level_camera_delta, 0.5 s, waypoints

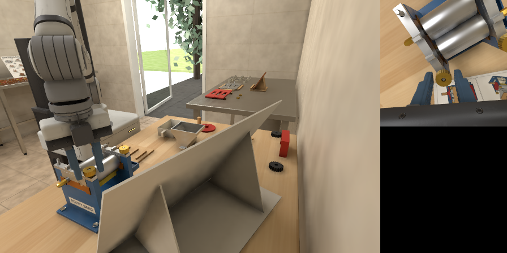R -220 246 353, 0 100 0, 78 0 62, 32. Base. Camera 1245, -1 39 92, 100 2 0

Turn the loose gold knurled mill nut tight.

R500500500501386499500 B500500500
